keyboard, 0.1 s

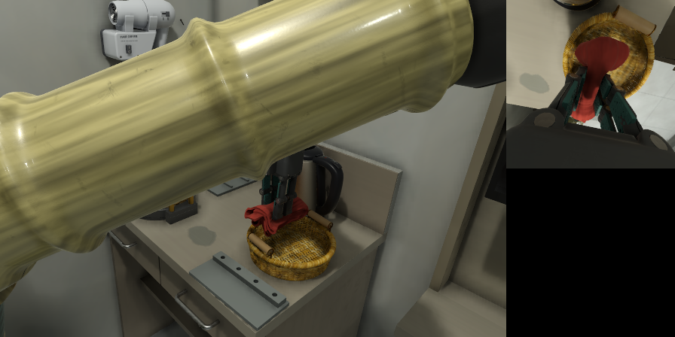R 74 406 695, 0 100 -1, 66 -1 -75, 24. Base. Camera 528, 2 42 91, 100 -5 0

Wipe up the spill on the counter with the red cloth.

> a24 f1 w2 q1 x9
